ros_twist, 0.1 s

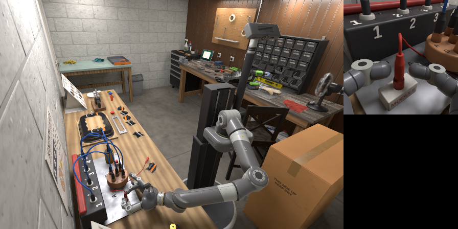R 220 -704 68, -51 -84 -16, -85 52 -1, 23, tips 0 -25 157, 30 109 169, 0 21 160, -30 109 169. Base. Camera 818 -739 867, -80 35 -49, 37 93 5

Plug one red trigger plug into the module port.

twist: {linear: {x: -0.003, y: -0.005, z: 0.006}, angular: {x: 0.28, y: -0.08, z: -0.10}}
gripper: {position: 0.022}
thumb: {thumb_x: 0.000, thumb_y: 0.000, thumb_z: 0.000}
index: {index_x: 0.000, index_y: 0.031, index_z: -0.025}
middle: {middle_x: 0.000, middle_y: 0.000, middle_z: 0.000}
ring: {ring_x: 0.000, ring_y: 0.036, ring_z: -0.038}
cmd_vel: {linear: {x: 0.000, y: 0.000}, angular: {z: 0.00}}
